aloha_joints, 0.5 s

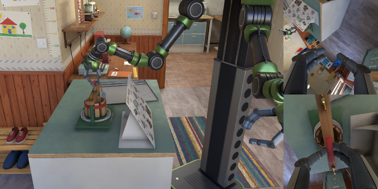R joints 13 31 85 -11 -82 -161, 672 -366 243, -6 4 -100, -83 55 7, 10, tips 0 -15 144, 12 11 146, -12 12 146. L joints 53 48 74 25 -103 -132, 568 628 392, 38 -66 -64, 30 75 -59, 30, tips 0 24 145, 12 -23 147, -12 -23 147. Torso joints 714. Base. Camera 1192 1013 790, -49 -78 -39, -85 52 2
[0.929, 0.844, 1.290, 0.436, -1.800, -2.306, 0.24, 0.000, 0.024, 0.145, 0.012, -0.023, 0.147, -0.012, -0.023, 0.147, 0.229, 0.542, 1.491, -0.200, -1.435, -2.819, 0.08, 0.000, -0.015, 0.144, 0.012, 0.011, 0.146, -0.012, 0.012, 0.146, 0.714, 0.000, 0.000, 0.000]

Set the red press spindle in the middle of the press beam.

[0.929, 0.844, 1.292, 0.436, -1.801, -2.306, 0.24, 0.000, 0.024, 0.145, 0.012, -0.023, 0.146, -0.012, -0.022, 0.146, 0.208, 0.564, 1.456, -0.357, -1.507, -2.549, 0.00, 0.000, 0.008, 0.133, 0.012, -0.010, 0.136, -0.012, -0.009, 0.135, 0.714, 0.000, 0.000, -0.001]
